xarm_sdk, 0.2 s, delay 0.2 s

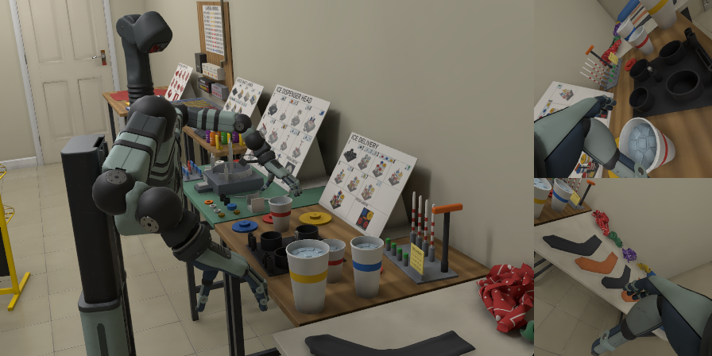R 214 -642 325, 0 0 -100, 100 0 0, 81, tips 13 -10 103, 18 89 104, 3 90 105, -11 90 102. L 439 380 137, 0 0 -100, -76 65 -1, 81, tips 13 28 92, 18 -106 92, 3 -107 94, -11 -108 91. Base. Camera 186 -1502 813, 11 95 -31, 99 -13 -5
right.set_servo_cartesian([213.8, -642.1, 324.7, -179.9, -0.1, 90.0])
right.set_gripper_position(850)
right.move_thumb(12.5, -10.3, 103.3)
right.move_index(17.8, 89.0, 104.3)
right.move_middle(3.3, 89.6, 105.3)
right.move_ring(-10.6, 89.9, 102.2)
left.set_servo_cartesian([439.2, 379.8, 137.0, -179.7, 0.1, -130.6])
left.set_gripper_position(850)
left.move_thumb(13.1, 28.4, 91.8)
left.move_index(17.8, -106.3, 92.4)
left.move_middle(3.2, -107.4, 94.0)
left.move_ring(-10.7, -107.8, 90.7)
base.move(0.0, 0.0, 0.0)

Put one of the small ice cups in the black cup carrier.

right.set_servo_cartesian([213.9, -641.8, 324.7, -179.9, -0.1, 90.0])
left.set_servo_cartesian([439.0, 392.7, 101.5, -179.8, 0.0, -130.6])
left.move_thumb(13.0, 16.2, 99.9)
left.move_index(17.8, -94.4, 100.9)
left.move_middle(3.3, -92.8, 103.4)
left.move_ring(-10.6, -93.5, 100.0)
base.move(0.0, 0.1, 0.0)
